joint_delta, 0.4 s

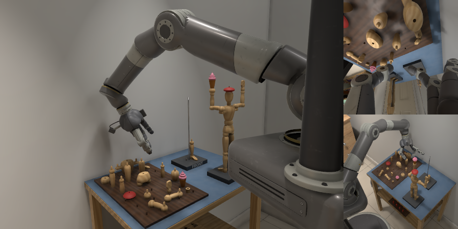R joints -37 59 -13 65 -36 88 22, 646 222 139, -8 -45 -89, 96 -26 5, 38, tips 0 -31 176, 30 118 163, 0 29 178, -30 125 157. Torso joints 792. Camera -278 472 454, 91 -36 -19, -37 -93 -3

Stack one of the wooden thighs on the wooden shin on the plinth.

R493530509460521511534501t500499500i500503497m500500500r500500500
